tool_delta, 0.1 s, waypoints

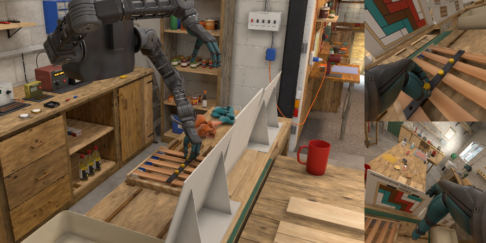R 91 276 1364, 0 100 0, 77 0 -63, 96, tips 15 -12 123, 21 106 124, 4 106 125, -13 107 122. L 43 782 1588, -19 97 -18, -64 1 77, 18, tips 15 -31 124, 23 -64 126, 5 -62 125, -10 -43 56. Base. Camera 866, 1 35 93, 100 -2 0

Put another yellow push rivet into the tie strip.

R500500500 L504499490499492500510t500505500i501495500m501494501r500503507 B500499500
